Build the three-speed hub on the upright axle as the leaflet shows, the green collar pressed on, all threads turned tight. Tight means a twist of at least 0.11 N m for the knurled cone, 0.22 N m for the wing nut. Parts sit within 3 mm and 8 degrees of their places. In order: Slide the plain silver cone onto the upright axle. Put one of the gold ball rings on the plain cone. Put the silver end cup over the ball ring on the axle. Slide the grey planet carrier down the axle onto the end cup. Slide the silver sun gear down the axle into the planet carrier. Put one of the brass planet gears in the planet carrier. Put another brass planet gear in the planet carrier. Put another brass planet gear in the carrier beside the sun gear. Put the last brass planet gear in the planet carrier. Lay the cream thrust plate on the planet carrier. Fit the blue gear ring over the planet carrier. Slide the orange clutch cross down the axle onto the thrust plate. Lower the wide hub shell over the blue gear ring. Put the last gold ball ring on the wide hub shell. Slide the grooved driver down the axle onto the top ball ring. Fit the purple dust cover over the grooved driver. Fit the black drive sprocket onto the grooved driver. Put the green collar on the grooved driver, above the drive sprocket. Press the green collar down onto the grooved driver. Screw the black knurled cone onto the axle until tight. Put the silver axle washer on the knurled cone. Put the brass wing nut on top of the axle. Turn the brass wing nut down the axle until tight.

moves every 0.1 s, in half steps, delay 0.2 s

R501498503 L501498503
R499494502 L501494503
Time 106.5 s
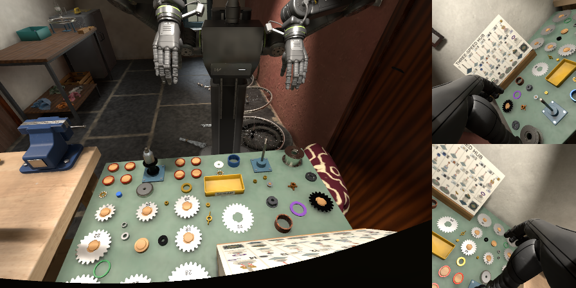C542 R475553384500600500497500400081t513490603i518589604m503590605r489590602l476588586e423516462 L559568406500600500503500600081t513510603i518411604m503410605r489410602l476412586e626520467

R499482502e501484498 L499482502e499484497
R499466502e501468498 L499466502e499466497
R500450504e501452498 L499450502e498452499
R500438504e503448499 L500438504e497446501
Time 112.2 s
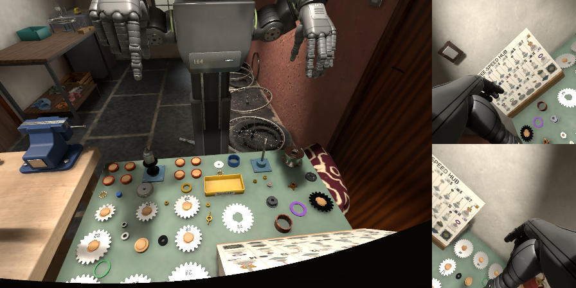C542 R471531332501600500510500400047t513497605i513577606m505537562r491534556l482533550e408491402 L552542367500600500488500599081t513510603i518411604m503410605r489410602l476412586e609494437

R459620479502516489500t500512500i500488500e464562479
R457624478500518488500i500492500e462572478
R455626478500518488500t500515499i501486498m500500499r500500499l500500499e459582479
R454626480500518488500t499500500i500498500m501500500r501500500
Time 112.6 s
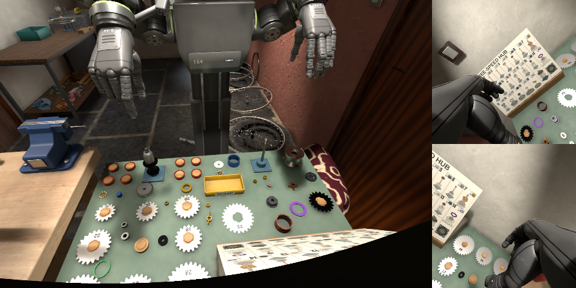C542 R465548328506600501502501400029t513509605i513566606m505537562r491534556l482533550e403498400 L551542367500600500488500599081t513510603i518411604m503410605r489410602l476412586e609494437

R452626484499516490500t500502500r501500500e467584485
R452624484497518489500m500500501r500500501e468582491
R449624484497518489500t500502500i499501500r499500500l500500501e472576496
R448624486498518487500e478568499
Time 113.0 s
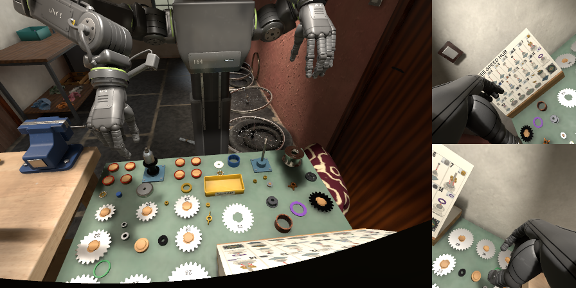C542 R457570324513599500491501400022t512515605i513562605m506537562r492534555l482533550e397512397 L551542367500600500488500599081t513510603i518411604m503410605r489410602l476412586e609494437

R447624488497516489500e478574501
R446622490497518489500e479576504
R443622490497518489500e484572504
R441622491495518488500e489564503
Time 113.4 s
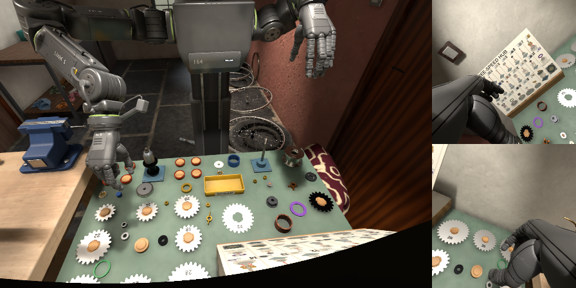C542 R447595321521598496480501402021t513516605i512562605m505536563r491534556l482533550e391528397 L551542367500600500488500599081t513510603i518411604m503410605r489410602l476412586e609494437

R442622492495518488500e497558498
R444622493495518488500
R447620492496518491500
R449614492496516491500
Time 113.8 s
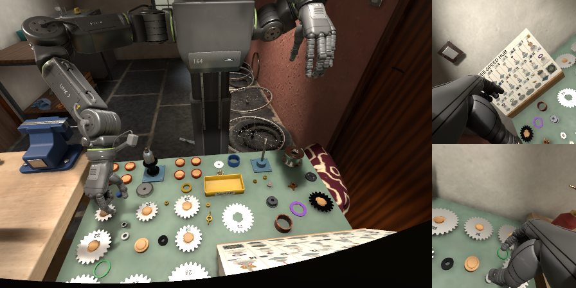C542 R438614319526596492470500405020t513516605i512562605m505536563r491534556l482533550e390537397 L551542367500600500488500599081t513510603i518411604m503410605r489410602l476412586e609493437

R462598494495514493500
R472574496497510494500
R487542499498506496500
hold
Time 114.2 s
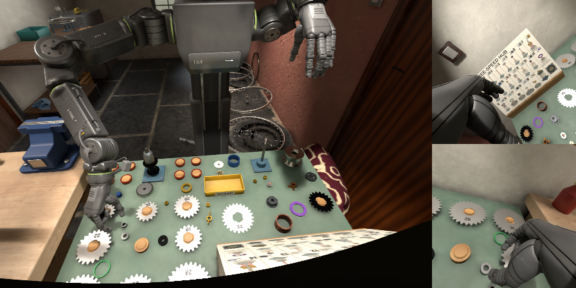C542 R430635318531594488461501408020t513516605i512562605m505537563r491534556l482533550e392550397 L551542367500600500488500599081t513510603i518411604m503410605r489410602l476412586e609494437

hold
hold
hold
hold
hold
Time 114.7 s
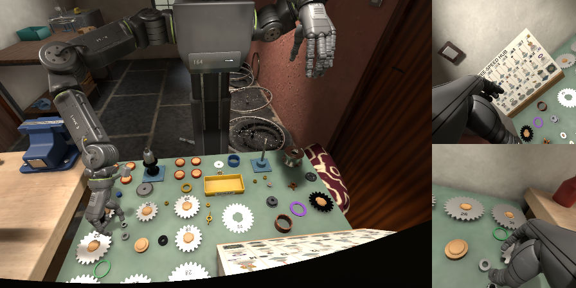C542 R429637318532594487460500408020t513516605i512562605m505536563r491534556l482533550e392552397 L551542367500600500488500599081t513510603i518411604m503410605r489410602l476412586e609494437

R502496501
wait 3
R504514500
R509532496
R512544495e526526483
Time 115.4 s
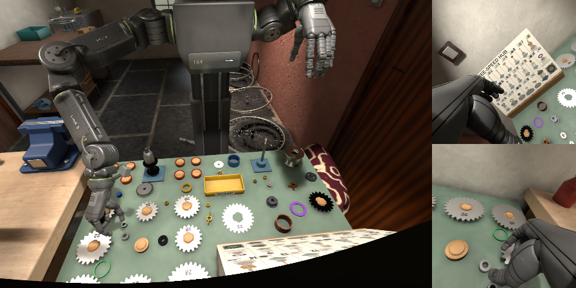C542 R430637317532594487460500408020t513516605i512562605m505536563r491534556l482533550e392551397 L551542367500600500488500599081t513510603i518411604m503410605r489410602l476412586e609494437

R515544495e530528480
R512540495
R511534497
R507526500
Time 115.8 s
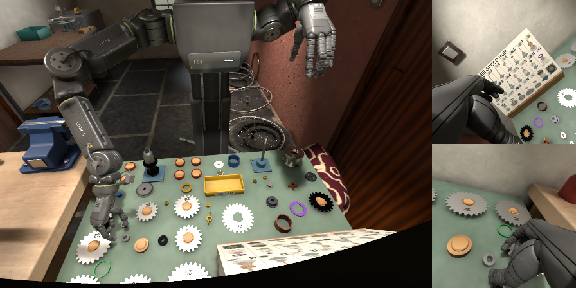C542 R431643316532594487460501408020t513516605i512562605m505537563r491534556l482533550e395555394 L551542367500600500488500599081t513510603i518411604m503410605r489410602l476412586e609494437

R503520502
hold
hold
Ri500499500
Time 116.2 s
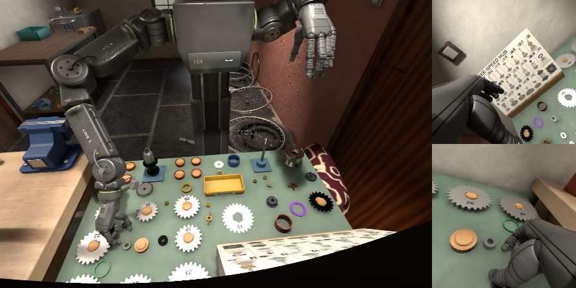C542 R432648316532594487460500408021t513516604i512562605m505537563r491534556l482533550e398559393 L551542367500600500488500599081t513510603i518411604m503410605r489410602l476412586e609494437

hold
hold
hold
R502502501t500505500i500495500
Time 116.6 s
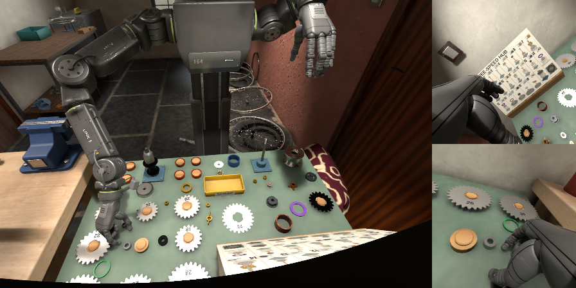C542 R432648316532594487460500408021t513516604i512562605m505537563r491534556l482533550e398559393 L551542367500600500488500599081t513510603i518411604m503410605r489410602l476412586e609494437

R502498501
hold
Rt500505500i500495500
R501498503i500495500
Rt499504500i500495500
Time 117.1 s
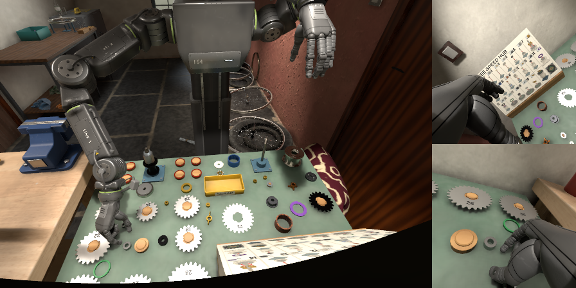C542 R433648315532594487460500408014t513521605i513558605m505537563r491534556l482533550e398559393 L551542367500600500488500599081t513510603i518411604m503410605r489410602l476412586e609494437

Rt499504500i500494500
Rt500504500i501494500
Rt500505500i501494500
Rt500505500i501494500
